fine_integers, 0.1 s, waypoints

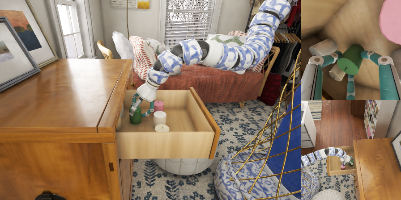R 826 39 746, 45 -4 -89, -47 84 -27, 56, tips 0 -35 147, 31 19 147, -32 19 147. Camera 783 682 1141, -3 -89 -46, -100 3 2
82555,3879,74580,-7444,25896,-2346,5608,0,-3462,14729,3141,1850,14672,-3195,1876,14682

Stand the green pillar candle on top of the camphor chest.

82523,3858,76093,-7461,25844,-2306,3717,0,-2362,14329,1841,1050,14272,-1795,1076,14282
